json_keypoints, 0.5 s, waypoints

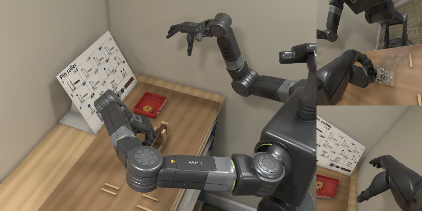R 598 -183 330, 38 -1 -92, 92 0 38, 96, tips 15 -12 123, 21 106 124, 4 106 125, -13 107 122, -28 104 102. L 457 230 156, 0 -1 -100, 67 74 0, 20, tips 15 -30 124, 24 -65 125, 6 -64 125, -10 -42 56, -22 -42 51. Base. Camera -148 914 1100, 47 -61 -64, -78 -62 1
{"right": {"points": [551.9, -181.8, 441.3, 544.5, -182.7, 308.2, 651.6, -182.4, 352.8], "thumb": [15.0, -12.1, 123.1], "index": [21.1, 105.7, 124.2], "middle": [4.0, 106.3, 125.3], "ring": [-12.5, 106.7, 121.6], "little": [-28.1, 104.4, 102.2]}, "left": {"points": [456.7, 231.4, 276.1, 470.2, 245.2, 156.0, 443.8, 215.7, 156.2], "thumb": [14.8, -29.8, 123.7], "index": [23.7, -64.8, 125.2], "middle": [6.1, -64.0, 124.7], "ring": [-9.9, -42.2, 56.1], "little": [-21.9, -42.1, 50.9]}, "base": [0.0, 0.0, 0.000]}

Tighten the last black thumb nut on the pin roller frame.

{"right": {"points": [551.0, -181.6, 441.7, 543.6, -182.5, 308.7, 650.7, -182.2, 353.3], "thumb": [14.9, -12.0, 123.1], "index": [21.1, 105.6, 124.2], "ring": [-12.6, 106.7, 121.6]}, "left": {"points": [456.1, 230.5, 276.0, 467.1, 236.4, 156.0, 445.7, 223.8, 156.0], "thumb": [16.1, -42.8, 119.9], "index": [22.5, -57.1, 122.9], "middle": [5.9, -58.4, 123.0], "ring": [-10.0, -41.6, 56.7], "little": [-21.6, -42.1, 50.8]}, "base": [-0.1, 0.0, 0.000]}
